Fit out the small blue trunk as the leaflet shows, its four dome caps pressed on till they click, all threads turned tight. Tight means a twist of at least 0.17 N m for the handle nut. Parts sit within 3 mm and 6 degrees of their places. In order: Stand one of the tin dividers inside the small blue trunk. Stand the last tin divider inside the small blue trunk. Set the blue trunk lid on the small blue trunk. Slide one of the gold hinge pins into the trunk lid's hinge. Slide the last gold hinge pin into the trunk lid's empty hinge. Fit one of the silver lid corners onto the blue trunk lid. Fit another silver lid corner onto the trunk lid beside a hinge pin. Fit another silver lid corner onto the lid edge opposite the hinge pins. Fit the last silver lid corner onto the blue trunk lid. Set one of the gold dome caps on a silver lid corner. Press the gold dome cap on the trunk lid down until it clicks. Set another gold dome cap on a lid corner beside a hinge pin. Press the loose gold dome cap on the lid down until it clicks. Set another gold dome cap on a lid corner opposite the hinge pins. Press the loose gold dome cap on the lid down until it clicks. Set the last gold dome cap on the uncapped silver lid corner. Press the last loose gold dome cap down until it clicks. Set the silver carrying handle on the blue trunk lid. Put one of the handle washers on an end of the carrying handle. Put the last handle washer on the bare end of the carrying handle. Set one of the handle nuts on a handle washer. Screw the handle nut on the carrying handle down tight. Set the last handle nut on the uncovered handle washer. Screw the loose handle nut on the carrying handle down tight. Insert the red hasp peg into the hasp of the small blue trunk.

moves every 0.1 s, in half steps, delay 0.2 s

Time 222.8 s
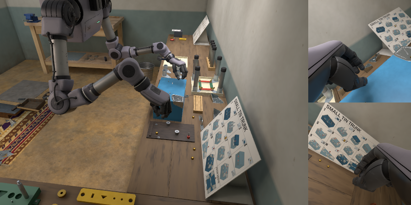C533 R507627424506600499597494478006t515536624i521558625m505557626r489540566l473538559e412618431 L544656565520589460423540550017t515469625i522437625m505437625r489460566l473462559e439625600

B559485501
B558486500
B555487500
B546489500
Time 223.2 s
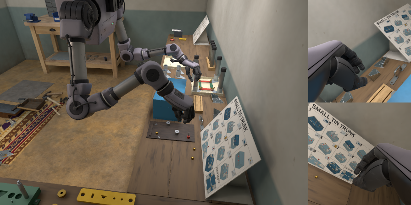C533 R531626414506600499597494478006t515536624i521558625m505557626r489540566l473538559e436618421 L567656556521589460423540550017t515469625i522437625m505437625r489460566l473462559e462625590

B535491500
B523494500
B509497500
hold
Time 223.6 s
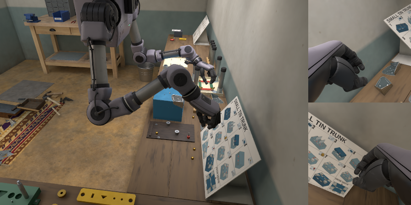C533 R549626407506600499597494478006t515536624i521558625m505557626r489540566l473538559e451618415 L586656549521589460423540550017t515469625i522437625m505437625r489460566l473462559e478625584

hold
hold
L502498500
hold
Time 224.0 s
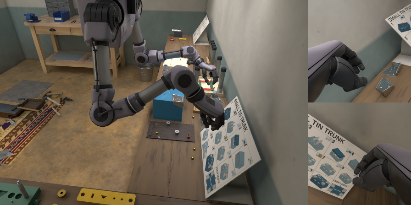C533 R549626407506600499597494478006t515536624i521558625m505557626r489540566l473538559e451618415 L586656548520589460423540550017t515469625i522437625m505437625r489460566l473462559e478625584

hold
L508518513505490503500
L514536530509478507500
L520554544514466510500
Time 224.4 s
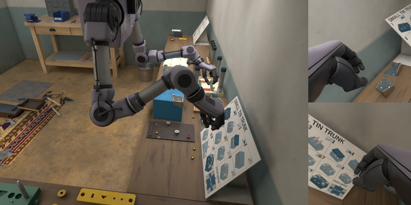C533 R550626407506600499597494478006t515536624i521558625m505557626r489540566l473538559e451618415 L586656549521589460423540549017t515469625i522437625m505437625r489460566l473462559e478625583

L526570555518456514500
L528576559520452515500
L530578560522452515500
L531578562522452515500
